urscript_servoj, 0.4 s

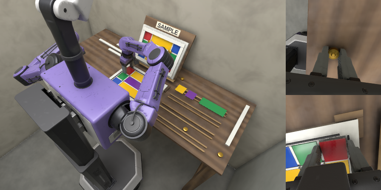R joints 110 -15 63 72 -40 -74 6, 441 171 36, 4 9 -100, 100 2 4, 59. L joints 131 132 55 132 -61 -135 -33, 274 474 16, 0 0 -100, 100 3 0, 23. Torso joints 697. Base. Camera -132 -449 819, 47 40 -79, 65 -76 0
servoj([1.9246, -0.2542, 1.1040, 1.2610, -0.6984, -1.2839, 0.0975]) # right
rq_move(95) # right
servoj([2.2930, 2.3098, 0.9579, 2.3063, -1.0685, -2.3494, -0.5782]) # left
rq_move(193) # left
set_torso([0.697])
set_base([0.000, 0.000, 0.0000])

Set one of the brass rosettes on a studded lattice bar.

servoj([1.9307, -0.2535, 1.1080, 1.2603, -0.6909, -1.2912, 0.0981]) # right
rq_move(78) # right
servoj([2.2940, 2.3079, 0.9564, 2.3048, -1.0684, -2.3486, -0.5778]) # left
rq_move(254) # left
set_base([0.000, 0.000, -0.0002])
